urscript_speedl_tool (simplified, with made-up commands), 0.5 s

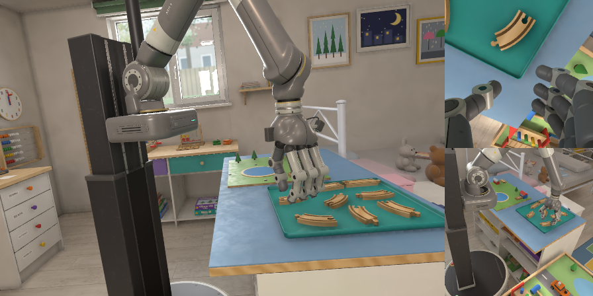R 148 218 621, -1 100 1, 40 1 -92, 50, tips 0 -39 175, 30 33 178, 0 33 178, -30 33 178. Base. Camera 1121, -2 17 99, 100 10 0

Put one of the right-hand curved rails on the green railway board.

speedl(in_tool([0.123, -0.027, 0.049, -0.01, 0.00, 1.33]), a=5)
rq_move(172)
set_thumb([0.000, -0.008, 0.001])
set_index([0.000, 0.007, 0.000])
set_middle([0.000, 0.007, 0.000])
set_ring([0.000, 0.007, 0.000])
set_base([0.000, 0.000, 0.000])
